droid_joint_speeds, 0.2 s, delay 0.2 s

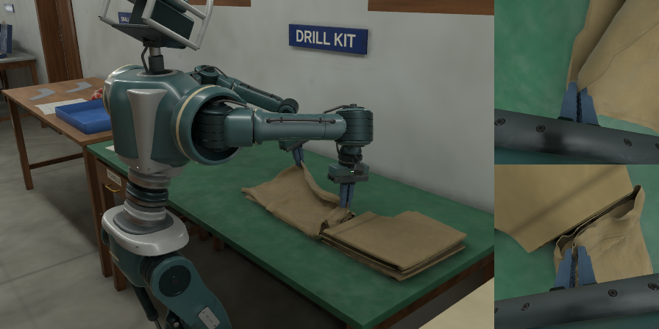R joints 88 38 -110 84 -85 73 -28, 492 -216 880, -10 0 -100, -95 29 9, 6. L joints 90 18 -112 68 87 -61 -40, 601 108 894, 24 0 -97, -97 6 -24, 3. Torso joints 432. Base. Camera -523 -1151 1519, 54 76 -35, 81 -59 -4

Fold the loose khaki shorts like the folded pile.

[-0.14, -0.16, 0.02, -0.42, 0.10, 0.03, -0.23, 0.93, -0.19, -0.15, 0.02, -0.34, -0.06, 0.14, -0.07, 1.00, 0.000, 0.000, 0.000, 0.00]
